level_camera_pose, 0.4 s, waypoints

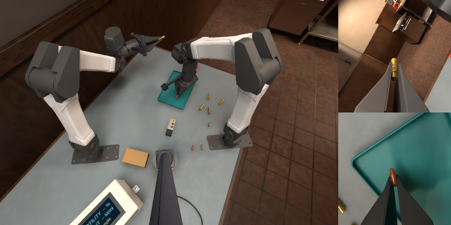R 48 583 409, -5 100 -5, -72 0 69, 6. L -45 391 573, 82 0 58, 20 94 -28, 9. Camera 626, 0 88 47, 100 0 0
R512646352495600495428500569006 L489598393582500558520594472009

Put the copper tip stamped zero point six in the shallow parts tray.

R511646353494600497428498569000 L489598393582500558519594472000
